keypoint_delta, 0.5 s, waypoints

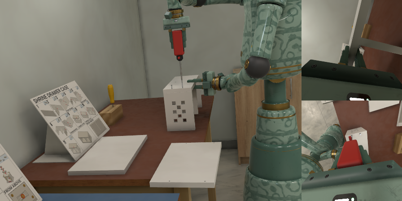R 112 104 1600, 0 100 1, -98 0 22, 42. L 160 305 1734, -90 0 44, 0 100 2, 17. Base. Camera 1297, -2 21 98, 99 11 0

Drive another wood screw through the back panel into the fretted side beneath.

R500512501490499502510500497 L500501500499479500500513499 B500500500
